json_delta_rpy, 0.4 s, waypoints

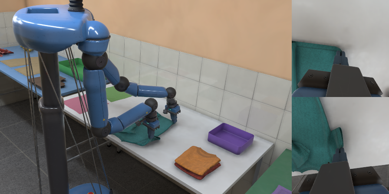R 424 -79 61, 10 11 -99, 44 -90 -6, 3. L 664 117 31, 25 5 -97, 43 -90 7, 3. Base. Camera -105 -1432 953, 31 86 -40, 95 -31 5

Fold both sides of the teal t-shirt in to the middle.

{"right": {"position": {"x": -15.6, "y": 29.8, "z": 24.1}, "rotation": {"roll": 3.3, "pitch": -2.6, "yaw": -0.5}}, "left": {"position": {"x": -5.0, "y": 9.7, "z": 7.2}, "rotation": {"roll": -3.2, "pitch": -2.1, "yaw": 0.0}}}
